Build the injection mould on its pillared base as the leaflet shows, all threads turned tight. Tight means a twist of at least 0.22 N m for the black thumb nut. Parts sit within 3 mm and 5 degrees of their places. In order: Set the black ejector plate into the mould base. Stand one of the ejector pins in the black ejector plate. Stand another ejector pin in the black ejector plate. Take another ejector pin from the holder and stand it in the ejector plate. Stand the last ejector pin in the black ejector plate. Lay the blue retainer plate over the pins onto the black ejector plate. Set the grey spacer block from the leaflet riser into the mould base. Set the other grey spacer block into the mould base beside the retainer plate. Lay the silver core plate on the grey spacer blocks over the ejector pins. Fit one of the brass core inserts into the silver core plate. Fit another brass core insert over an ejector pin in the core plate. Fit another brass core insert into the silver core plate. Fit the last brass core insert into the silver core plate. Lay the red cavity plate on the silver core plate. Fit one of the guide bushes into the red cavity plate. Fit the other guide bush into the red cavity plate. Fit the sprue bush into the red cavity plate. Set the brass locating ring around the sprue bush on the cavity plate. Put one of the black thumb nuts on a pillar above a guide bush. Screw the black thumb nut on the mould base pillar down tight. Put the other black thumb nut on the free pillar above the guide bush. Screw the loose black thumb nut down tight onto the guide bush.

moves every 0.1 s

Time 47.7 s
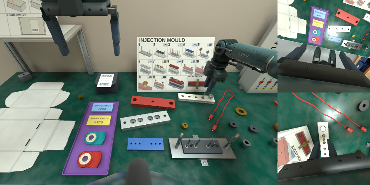C543 R587611376500600500501500400024e593541303 L472535322501600499600499500110e407493287 E500543

R500509500
R501518500
R501523500
R500520500
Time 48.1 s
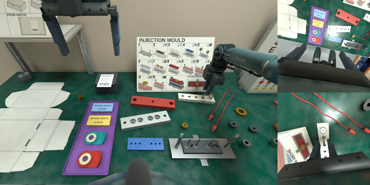C543 R587615376500600500501500400024e592544303 L472535322501600499600499500110e407493287 E500543

R499512500
hold
hold
R500500500500500500476
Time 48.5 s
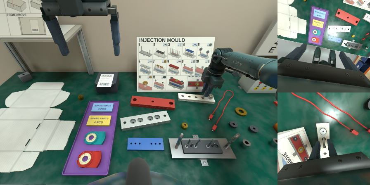C543 R587620376500600500501500400024e591546304 L472535322501600499600499500110e407493287 E500543

hold
hold
hold
hold
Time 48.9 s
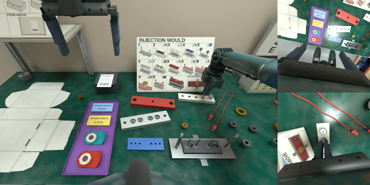C543 R587620376500600500501500400006e591546304 L472535322501600499600499500110e407493287 E500543

hold
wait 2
R500490500
R500479498
R499468491
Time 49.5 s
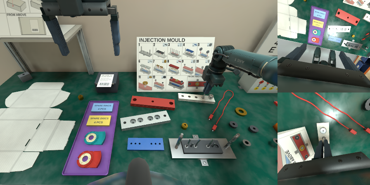C543 R587615376500600500501500400005e593543303 L472535322501600499600499500110e407493287 E500543

R497465481500501500500
R495470467e537473475
R492478456e539476469
R490487446
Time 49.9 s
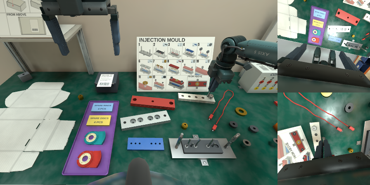C543 R585603364501600501500501400005e607533293 L472535322501600499600499500110e407493287 E500543

R489492441
R489497438
R489500438
R489502438
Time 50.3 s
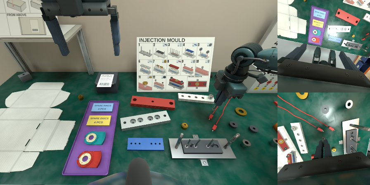C543 R580601339500600501500501400005e621531277 L472535322501600499600499500110e407493287 E500543

R489504438499501500500e521501464
R489507441
R489510445
R492514458
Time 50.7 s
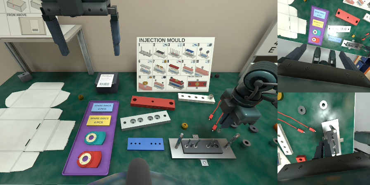C543 R575603315500600501499501400005e628533263 L472535322501600499600499500110e407493287 E500543

R496516474
R498513488
hold
hold
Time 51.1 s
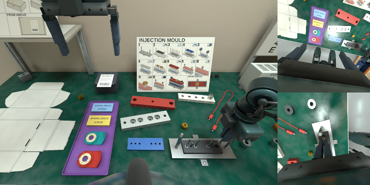C543 R574608308500600500499500400005e630535260 L472535322501600499600499500110e407493287 E500543

hold
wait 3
R500505500
R500510500
R500513500
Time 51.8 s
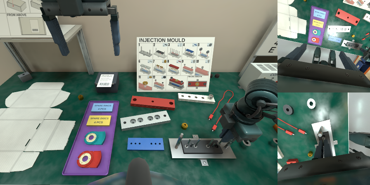C543 R574610308500600500499500400005e629535260 L472535322501600499600499500110e407493287 E500543

R500512500
R501509500
R502507500
R501507500
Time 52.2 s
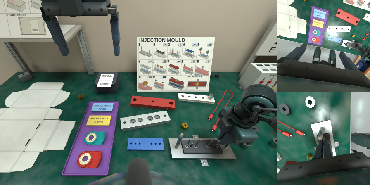C543 R574614308500600500499500400005e629536261 L472535322501600499600499500110e407493287 E500543

R501507500
hold
hold
R500504500
hold
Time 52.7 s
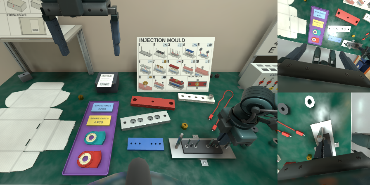C543 R575615308500600500499500400005e629537261 L472535322501600500600499500110e407493287 E500543

R501504500500500500513
hold
hold
hold
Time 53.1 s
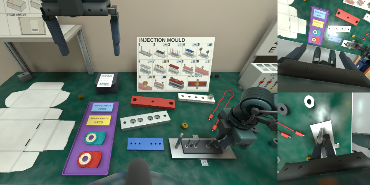C543 R575616308500600500499500400018e629537261 L472535322501600499600499500110e407493287 E500543

R499497500
R499489500
R499480500
R495472500
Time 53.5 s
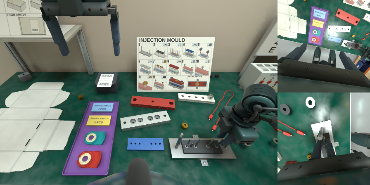C543 R574612308500600500499500400018e629536260 L472535322501600499600499500110e407493287 E500543

R486468501e497488506
R469471503
R452476504500500499540
R442483505500500499540
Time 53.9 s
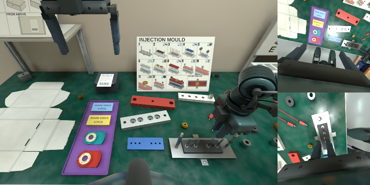C543 R566600309500600500499500400018e625530269 L472534322501600499600499500110e407492287 E500543

R439489505500501500540
R438494505500501501537e457486551
R438497505
R438501505
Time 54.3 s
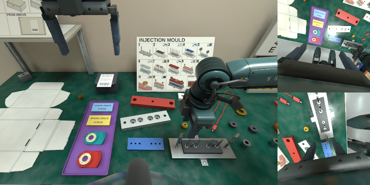C543 R537596311501600500498500400058e607525291 L472535322501600500600499500110e407492287 E500543

R439506505
R443515505
R450524505e450510526
R462535504
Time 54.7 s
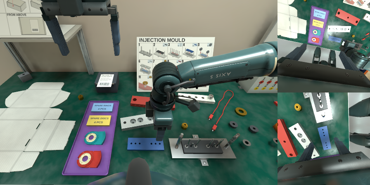C543 R513602312500600500498500400068e585527306 L472535322501600499600499500110e407493287 E500543

R475541503
R488538501501500500500
R496528501
R500515501
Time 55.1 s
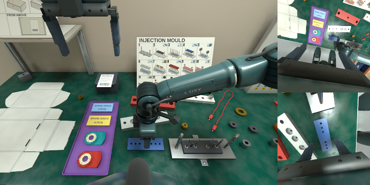C543 R506617313501600500498500400068e576536309 L472535322501600499600499500110e407493287 E500543

hold
R501501500
hold
hold
hold
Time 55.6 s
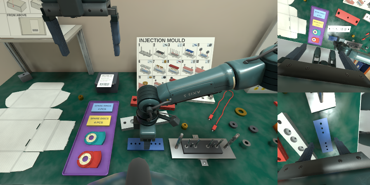C543 R506618313500600500498500400068e576536310 L472535322501600499600499500110e407493287 E500543

R500507500
R500515499
R499522498
R499523498
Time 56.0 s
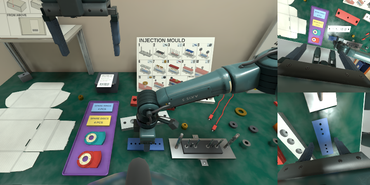C543 R506624312500600500498500400068e575540310 L472535322501600499600499500110e407493287 E500543

R500520499
R500515500
R500508500
hold
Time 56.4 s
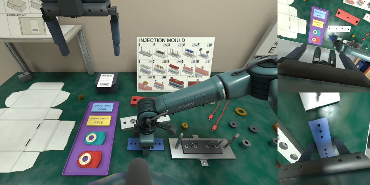C543 R505630312500600500498500400068e574544310 L472535322501600499600499500110e407493287 E500543

hold
R500500500500499500460
R500500500500499500460
R500500500500500500460
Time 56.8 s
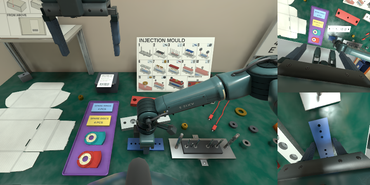C543 R506630312500600500499500400053e574544310 L472535322501600499600499500110e407493287 E500543

R500500500500500500460
R500500500500500500460
R500500500500500500490
R500500500500500500490
R500500500500500500490
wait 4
R500488500 L492508500
